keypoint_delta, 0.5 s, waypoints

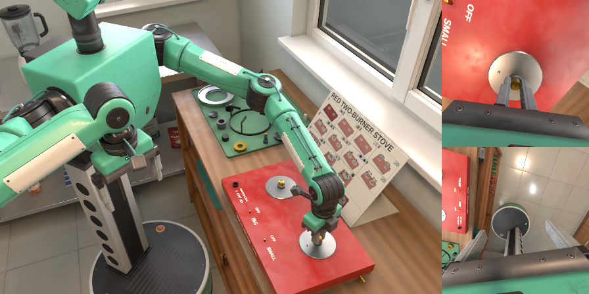R -215 573 549, 0 100 1, -73 0 -69, 110. L 235 956 688, 0 100 0, 80 0 60, 18. Base. Camera 1055, -4 65 76, 100 6 0

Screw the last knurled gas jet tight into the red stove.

R500500500500500500500500500 L500500500505500517494500485 B500500500
